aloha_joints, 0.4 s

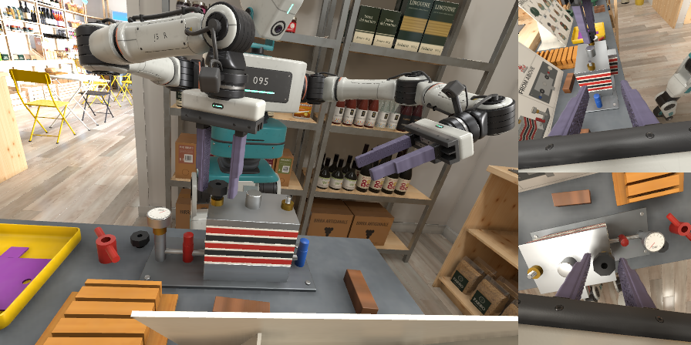R joints 100 30 -87 80 98 -100 -99, 526 -165 1042, -1 0 -100, -51 -86 0, 48. L joints 103 42 -109 62 -16 81 -90, 542 140 1095, -15 -85 -50, -98 18 0, 56. Torso joints 370. Base. Camera 955 -231 1265, -87 29 -39, 26 96 12
[1.798, 0.725, -1.907, 1.074, -0.280, 1.415, -1.578, 0.43, 1.752, 0.526, -1.510, 1.388, 1.703, -1.751, -1.725, 0.37, 0.370, 0.000, 0.000, 0.000]

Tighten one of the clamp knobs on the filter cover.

[1.800, 0.725, -1.907, 1.074, -0.280, 1.417, -1.576, 0.43, 1.740, 0.529, -1.485, 1.395, 1.685, -1.761, -2.575, 0.06, 0.369, 0.000, 0.000, 0.000]
